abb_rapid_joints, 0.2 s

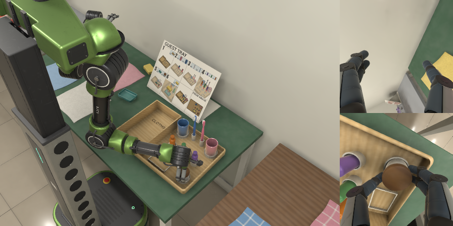R joints 63 -18 113 40 -96 91, 265 -421 50, 0 0 -100, -86 -50 0, 46, tips 0 -32 145, 12 32 147, -12 31 147. L joints 32 14 99 0 -86 -15, 628 537 236, 85 34 -40, -42 -3 -91, 118, tips 0 68 146, 12 -67 147, -12 -67 147. Torso joints 687. Base. Camera -362 -972 1312, 49 49 -72, 72 -70 0
T_ROB_R: MoveAbsJ [62.6,-17.8,112.9,40.4,-95.8,91.1], vmax, fine, tool0;
T_ROB_R: g_MoveTo 46.2;
T_ROB_R: Set_thumb [0.0,-31.7,145.2];
T_ROB_R: Set_index [11.5,32.5,146.8];
T_ROB_R: Set_middle [-11.5,30.8,146.6];
T_ROB_L: MoveAbsJ [32.2,13.7,99.1,0.2,-85.9,-15.2], vmax, fine, tool0;
T_ROB_L: g_MoveTo 118.3;
T_ROB_L: Set_thumb [0.0,68.1,145.7];
T_ROB_L: Set_index [11.5,-67.3,147.0];
T_ROB_L: Set_middle [-11.5,-67.2,147.0];
Set_torso [686.6];
Set_base [0.0,0.0,0.0];

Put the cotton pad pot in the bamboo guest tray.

T_ROB_R: MoveAbsJ [62.6,-17.7,111.8,40.3,-95.0,90.4], vmax, fine, tool0;
T_ROB_R: g_MoveTo 31.2;
T_ROB_R: Set_thumb [0.0,-18.3,142.3];
T_ROB_R: Set_index [11.5,20.7,144.7];
T_ROB_R: Set_middle [-11.5,20.8,144.6];
T_ROB_L: g_MoveTo 118.0;
T_ROB_L: Set_thumb [0.0,68.0,145.8];
T_ROB_L: Set_index [11.5,-67.1,147.0];
T_ROB_L: Set_middle [-11.5,-67.1,147.1];
Set_base [-0.1,0.1,0.0];
